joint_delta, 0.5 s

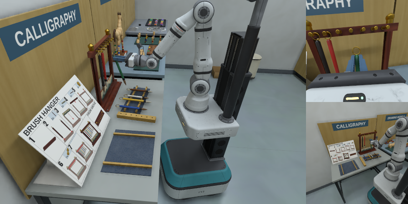R joints 17 1 144 2 -56 -1, 548 -157 260, 95 -32 2, -32 -95 0, 12. Torso joints 328. Base. Camera 507 957 687, -14 -82 -56, -99 16 2

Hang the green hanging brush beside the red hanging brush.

R451545484496291501488 B500500500
